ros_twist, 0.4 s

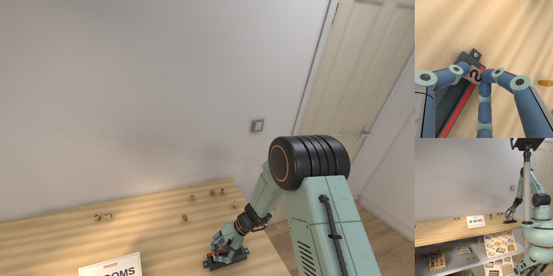R 381 70 874, 6 61 -79, 98 12 17, 15, tips 0 -30 147, 7 2 145, -8 7 146. Base. Camera 61 187 1566, 86 -22 -46, -25 -97 0

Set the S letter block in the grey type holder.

twist: {linear: {x: -0.001, y: 0.009, z: -0.024}, angular: {x: 0.02, y: -0.01, z: 0.02}}
gripper: {position: 0.001}
thumb: {thumb_x: 0.000, thumb_y: 0.000, thumb_z: 0.000}
index: {index_x: 0.000, index_y: 0.000, index_z: 0.000}
middle: {middle_x: 0.000, middle_y: 0.000, middle_z: 0.000}
cmd_vel: {linear: {x: 0.000, y: 0.000}, angular: {z: 0.000}}
